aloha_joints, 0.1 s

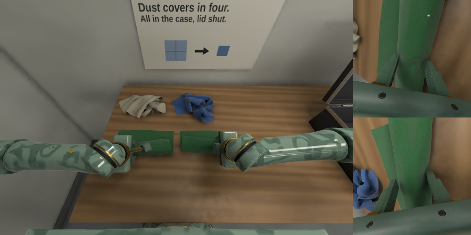R joints 74 47 -101 136 58 -103 38, 401 -168 31, 50 0 -86, -86 0 -50, 52. L joints 65 49 -93 139 58 -108 37, 386 172 30, 50 0 -87, -87 0 -50, 48. Torso joints 288. Base. Head 0 52. Camera 162 0 517, 62 0 -78, 0 -100 0
[1.130, 0.858, -1.628, 2.425, 1.005, -1.888, 0.638, 0.43, 1.286, 0.828, -1.760, 2.382, 1.016, -1.806, 0.665, 0.48, 0.288, 0.000, 0.000, 0.000, 0.001, 0.901]

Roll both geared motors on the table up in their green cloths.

[1.128, 0.858, -1.628, 2.420, 1.000, -1.882, 0.634, 0.39, 1.281, 0.834, -1.760, 2.381, 1.001, -1.790, 0.659, 0.41, 0.288, 0.000, 0.000, 0.000, 0.001, 0.900]
